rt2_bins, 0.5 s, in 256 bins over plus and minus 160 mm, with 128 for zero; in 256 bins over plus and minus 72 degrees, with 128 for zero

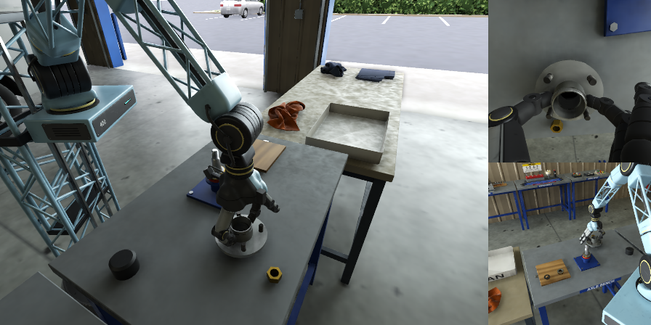R 640 -381 55, 0 0 -100, 60 80 0, 52, tips 0 -40 167, 30 117 163, 0 36 167, -30 112 168. Camera 665 -818 545, -3 83 -55, 100 2 -2

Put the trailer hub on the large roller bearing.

0 126 133 153 128 128 128 193 128 128 126 128 119 134 128 128 129 128 125 130
